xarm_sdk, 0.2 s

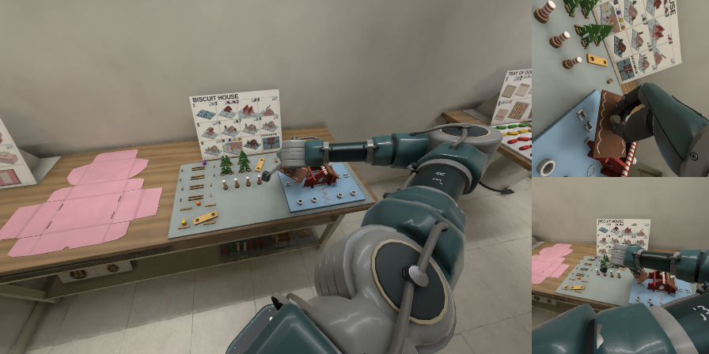R 398 -464 133, -14 -45 -88, 96 -28 0, 9, tips 15 31 125, 25 57 126, 6 53 124, -10 42 58, -22 41 53. Base. Head -43 49. Camera 109 -59 632, 48 -45 -75, -68 -73 0
arm.set_servo_cartesian([397.6, -464.2, 133.4, -179.7, 27.9, 73.8])
arm.set_gripper_position(78)
arm.move_thumb(15.4, 31.3, 124.7)
arm.move_index(24.7, 57.2, 126.3)
arm.move_middle(5.8, 53.2, 124.4)
arm.move_ring(-10.1, 41.9, 58.0)
arm.move_little(-21.8, 41.5, 53.1)
base.move(0.0, 0.0, 0.0)
head.move(-43.0, 48.7)

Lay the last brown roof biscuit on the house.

arm.set_servo_cartesian([393.0, -481.5, 137.8, -182.7, 32.2, 63.7])
arm.set_gripper_position(0)
arm.move_thumb(16.9, 39.5, 122.6)
arm.move_index(22.9, 50.7, 124.1)
arm.move_middle(5.6, 52.2, 123.6)
arm.move_ring(-10.2, 42.1, 57.6)
arm.move_little(-21.3, 41.4, 53.1)
head.move(-42.9, 48.7)
